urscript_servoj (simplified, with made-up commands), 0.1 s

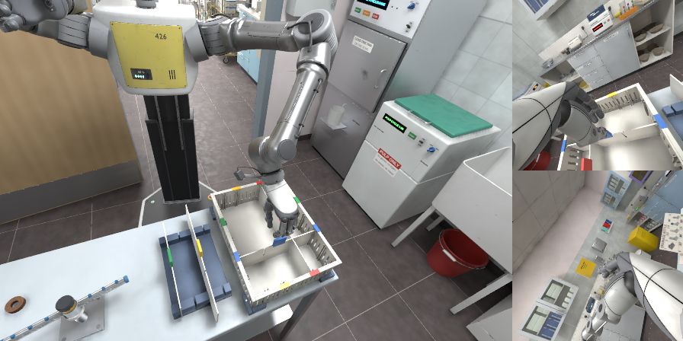R joints 107 66 -60 137 -145 92 8, 558 -69 695, 73 67 14, 68 -72 -9, 104, tips 9 -10 133, 25 112 135, 7 113 135, -11 113 131. L joints 96 61 -120 91 -120 44 -81, 689 338 184, 4 -4 -100, -89 -46 -2, 17, tips 16 -34 134, 25 -68 135, 7 -67 135, -11 -68 131. Torso joints 834. Camera 1061 146 787, -70 21 -68, 20 97 10
right: servoj([1.8728, 1.1433, -1.0529, 2.3850, -2.5314, 1.6056, 0.1356])
right: rq_move(0)
right: set_thumb([0.009, -0.010, 0.133])
right: set_index([0.025, 0.112, 0.135])
right: set_middle([0.007, 0.113, 0.135])
right: set_ring([-0.011, 0.113, 0.131])
left: servoj([1.6817, 1.0724, -2.0902, 1.5816, -2.0987, 0.7641, -1.4133])
left: rq_move(214)
left: set_thumb([0.016, -0.034, 0.134])
left: set_index([0.025, -0.068, 0.135])
left: set_middle([0.007, -0.067, 0.135])
left: set_ring([-0.011, -0.068, 0.131])
set_torso([0.834])

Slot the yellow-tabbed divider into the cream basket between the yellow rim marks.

right: servoj([1.8715, 1.1435, -1.0537, 2.3841, -2.5323, 1.6039, 0.1354])
left: servoj([1.6911, 0.9731, -2.0399, 1.5879, -2.0586, 0.9801, -1.1189])
left: rq_move(218)
left: set_thumb([0.016, -0.035, 0.134])
left: set_index([0.025, -0.066, 0.135])
left: set_middle([0.006, -0.066, 0.135])
left: set_ring([-0.011, -0.067, 0.131])
